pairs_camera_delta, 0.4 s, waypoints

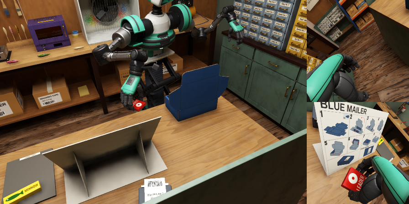R -79 10 1018, 17 78 61, -58 58 -58, 51, tips 15 13 124, 21 78 125, 4 79 125, -13 78 121, -27 75 109. L 573 -433 1548, 6 81 58, -47 -49 73, 68, tips 15 -5 124, 21 -88 126, 4 -88 125, -13 -89 122, -26 -87 110. Base. Camera 1584, -6 -81 -58

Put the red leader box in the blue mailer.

R: position x=-1 y=+1 z=+0 rotation rx=+0.1 ry=+0.1 rz=-0.1 grip=-15 thumb thumb_x=+0 thumb_y=+15 thumb_z=-2 index index_x=+0 index_y=-9 index_z=-1 middle middle_x=+0 middle_y=-4 middle_z=-1 ring ring_x=+1 ring_y=-3 ring_z=-1 little little_x=+0 little_y=+0 little_z=+0 | L: position x=-1 y=+0 z=-1 rotation rx=+0.1 ry=+0.1 rz=-0.1 grip=+1 thumb thumb_x=+0 thumb_y=+0 thumb_z=+0 index index_x=+0 index_y=+0 index_z=+0 middle middle_x=+0 middle_y=+0 middle_z=+0 ring ring_x=+0 ring_y=+0 ring_z=+0 little little_x=-1 little_y=-4 little_z=-1 | base forward=-9 left=+48 turn_left=+1.6
